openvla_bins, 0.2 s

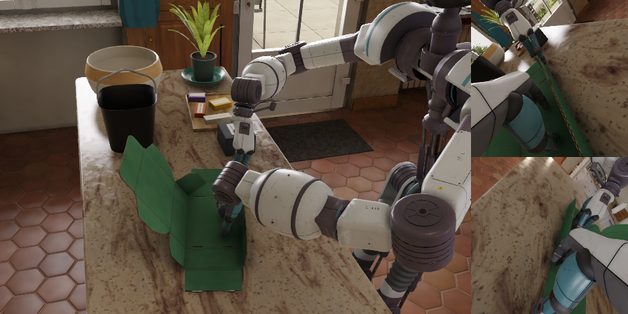R 9 33 1604, -22 78 59, 0 60 -80, 61, tips 21 2 153, 21 113 154, 9 54 93. L -31 185 1389, -19 82 53, 4 55 -83, 33, tips 20 -23 153, 21 -99 154, 9 -54 91. Base. Camera 938, 3 -84 -55

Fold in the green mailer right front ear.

113 129 121 123 133 119 131 128 128 128 128 128 128 128 128 128 128 128 128 128 128 128 78 128 128 128 128 128 128 128 128 128 128 128 128
